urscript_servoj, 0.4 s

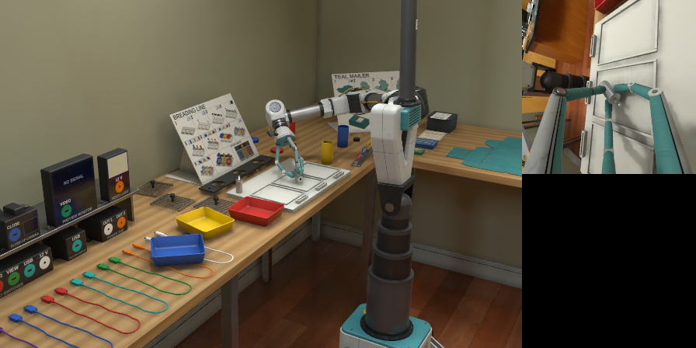R joints 78 41 -89 81 -53 92 -106, 431 -59 905, -60 45 -66, 53 -39 -75, 21, tips 0 -13 197, 15 9 199, -17 9 199. Torso joints 317. Base. Camera -685 2014 1794, 49 -80 -35, -85 -53 0
servoj([1.3698, 0.7115, -1.5583, 1.4085, -0.9246, 1.6091, -1.8577])
rq_move(225)
set_thumb([0.000, -0.013, 0.197])
set_index([0.015, 0.009, 0.199])
set_middle([-0.017, 0.009, 0.199])
set_torso([0.317])
set_base([0.000, 0.000, 0.0000])

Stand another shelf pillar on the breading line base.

servoj([1.5272, 0.7376, -1.5835, 1.6606, -1.1561, 1.5094, -1.6110])
rq_move(246)
set_thumb([0.000, -0.006, 0.196])
set_index([-0.003, 0.000, 0.193])
set_middle([0.001, 0.001, 0.192])
